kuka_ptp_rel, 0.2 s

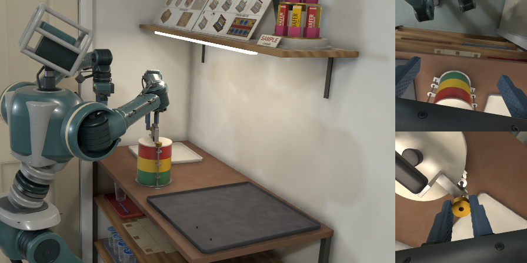R joints 103 -9 -96 46 -75 94 -152, 532 71 204, 0 -2 -100, -45 90 -1, 24. L joints 113 29 -74 121 -58 102 -108, 281 72 296, -1 1 -100, 43 90 0, 110. Torso joints 367. Base. Camera -782 -1447 725, 70 67 -26, 70 -71 5

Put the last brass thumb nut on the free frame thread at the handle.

R: PTP_REL {A1 -0.38, A2 0.20, A3 -0.17, A4 0.42, A5 -0.18, A6 -0.39, A7 0.16}
R: GRIP(18.9)
L: PTP_REL {A1 -0.03, A2 0.02, A3 -0.02, A4 -0.03, A5 -0.03, A6 0.01, A7 -0.05}
